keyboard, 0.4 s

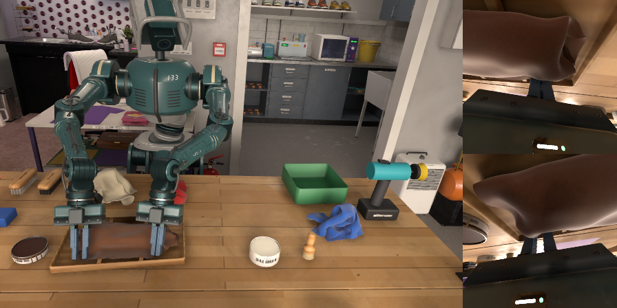R -345 582 609, 8 85 -51, 99 1 17, 13. L -161 582 633, -5 89 -45, 99 0 -11, 2. Base. Camera 604, 2 43 90, 100 -6 0

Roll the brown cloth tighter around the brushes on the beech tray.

R> x5 L> x2
